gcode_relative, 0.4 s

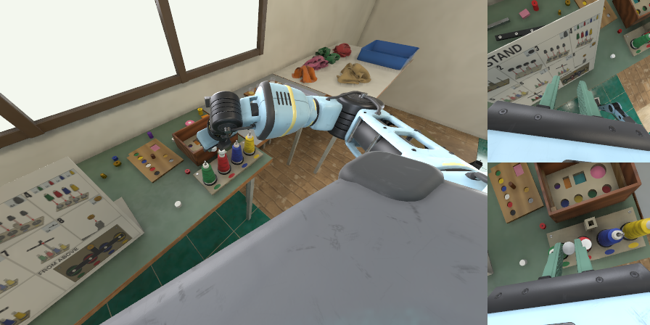R 551 -148 974, 49 8 -87, 17 -99 1, 21. L 418 347 1124, 45 -21 -87, -42 -91 0, 32. Base. Head -30 50. Camera 153 -39 1363, 56 -32 -77, -50 -87 0

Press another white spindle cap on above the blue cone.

T1 G91 G1 X21.2 Y-84.9 Z-1.7 A0.0 B-0.1 C3.8 S0.0
